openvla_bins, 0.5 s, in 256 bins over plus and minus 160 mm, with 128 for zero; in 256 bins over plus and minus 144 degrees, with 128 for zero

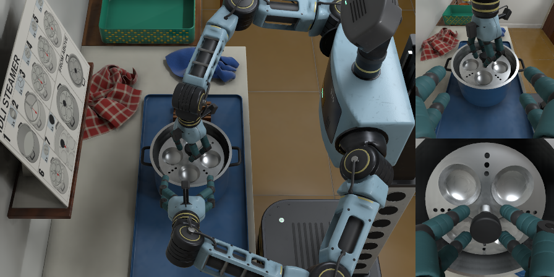R -47 28 1610, 0 57 82, 66 61 -43, 34, tips 19 -25 131, 19 25 131, -19 25 131, -19 -25 131. L -47 114 1401, 0 -49 87, 100 0 0, 90, tips 19 53 131, 19 -53 131, -19 -53 131, -19 53 131. Base. Camera 1503, 0 -57 -82

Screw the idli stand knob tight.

129 107 99 128 128 128 137 128 116 128 128 139 128 128 139 128 128 118 128 128 128 128 128 128 128 205 128 128 128 128 128 128 128 128 128 128 128 128 128 128 128
